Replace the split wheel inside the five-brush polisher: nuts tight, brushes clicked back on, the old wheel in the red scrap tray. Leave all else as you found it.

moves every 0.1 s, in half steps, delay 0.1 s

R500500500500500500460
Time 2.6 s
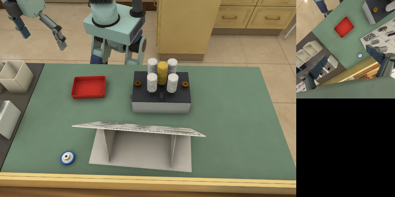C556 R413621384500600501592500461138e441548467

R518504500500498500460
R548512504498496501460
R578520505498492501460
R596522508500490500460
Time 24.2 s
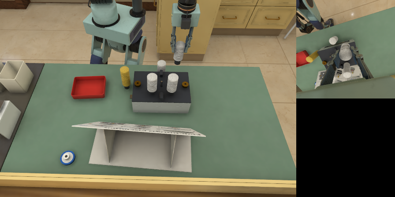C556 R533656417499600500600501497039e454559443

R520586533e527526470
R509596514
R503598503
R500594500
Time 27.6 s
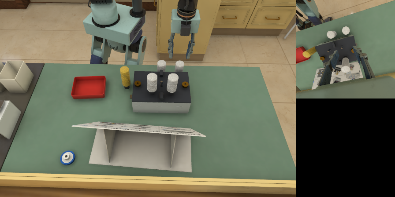C556 R532654405500600500600500497058e453562439

R472460414e493522470
R474478420
R481526443
R490570469
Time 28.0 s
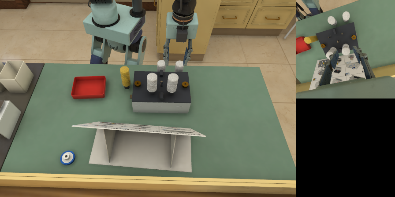C556 R526646386500600500600500497058e451566433

R498582488
R500574497
R500556500e499516483
R500544500
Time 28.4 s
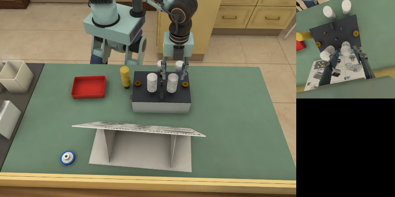C556 R524661382500600500600500497058e452571428

R500526500
R501514502
R500504500
hold
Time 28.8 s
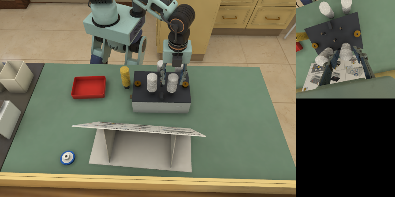C556 R525668383500600500600500497058e452573426

R500500500500500500470
hold
R500500500
hold
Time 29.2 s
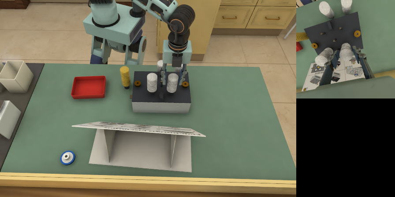C556 R524668382500600500600500497047e452573426

hold
hold
hold
hold
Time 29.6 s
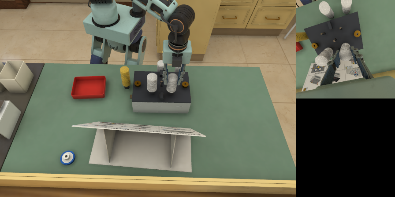C556 R524668382500600500600500497039e452573426

R500494500
R500488500
R500482500
R500466500
R500432503
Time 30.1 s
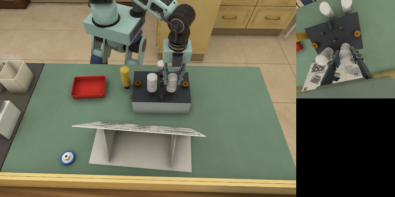C556 R524668382500600500600500497039e452573426

R495406510
R476422533
R458454556e460454555
R445488575e452452564
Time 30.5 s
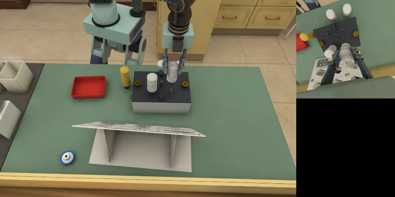C556 R523651385500600500600500497039e449566433

R442514583e456454572
R442526583
R440524584
R442522586
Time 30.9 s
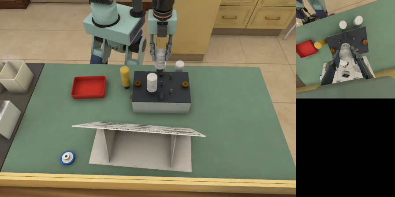C556 R510652402500600499600500497039e440555450

R442524583e502462611
R455528564
R468530546
R473532536e513494544
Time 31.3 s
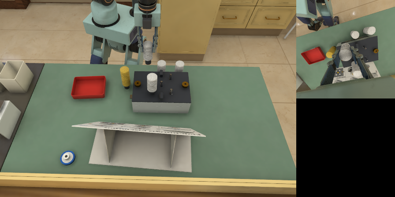C556 R498657419500600499600500496039e441547473

R476532533e496498519
R484536519e496500495
R495540507e491504471
R500544503e480510449
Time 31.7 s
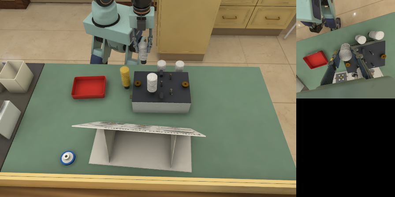C556 R493665426500600500600500496039e442546478

R497546503e480512446
R497560500e486518434
R499584498e496528412
R502590499
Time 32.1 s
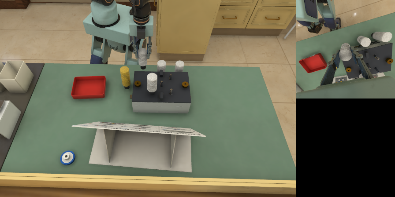C556 R492676426500600500600500496039e438549465

R503572500
R501546502
R500524500
R499508498
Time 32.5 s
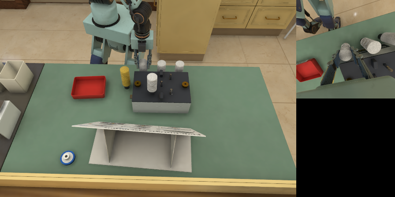C556 R493693427500600501600500497039e441555449

hold
hold
R500500500
hold
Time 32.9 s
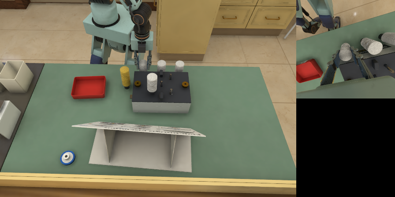C556 R493693427500600500600500497039e441555449

hold
hold
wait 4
R500500500500500500518
hold
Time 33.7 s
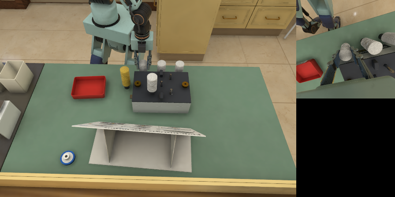C556 R493693427500600500600500496039e441555449

hold
hold
hold
hold
R500474500
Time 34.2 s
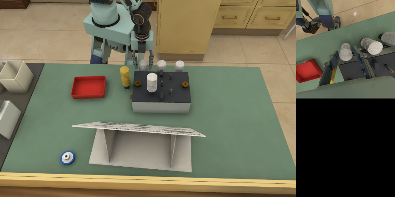C556 R493693427500600500600500497058e441555449

R499444498
R497420500
R499408498e491468591
R505404488e502476582
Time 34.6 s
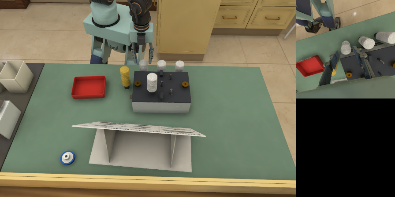C556 R493680426500600500600500496058e439551460

R508410472e507486554
R513424447
R517436428
R518446419
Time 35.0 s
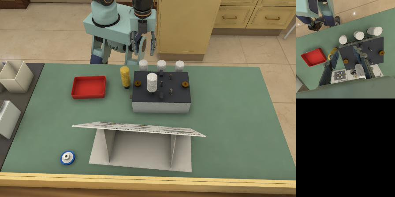C556 R495663420500600499600500496058e439547471

R518450416
R520452412
R520454412
R522460411
